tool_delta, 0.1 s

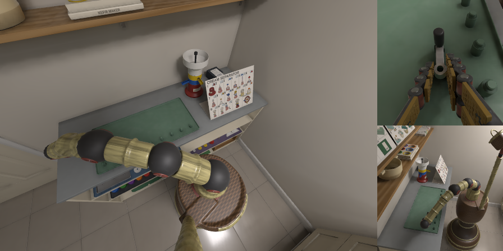R -468 781 322, 68 64 35, 46 0 -89, 20. Base. Camera 816, 1 85 53, 100 -1 0

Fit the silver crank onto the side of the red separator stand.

R509499491500500500480
